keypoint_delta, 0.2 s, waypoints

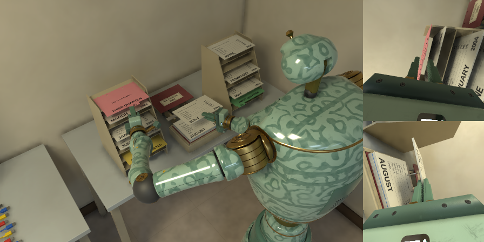R 46 1086 1182, -83 12 55, -8 -99 10, 3. L -265 927 1053, -26 -1 96, 1 100 1, 22. Base. Camera 2041, -4 69 73, 100 6 0

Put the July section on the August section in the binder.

R500502500499496501500504500 L498500503 B500500500
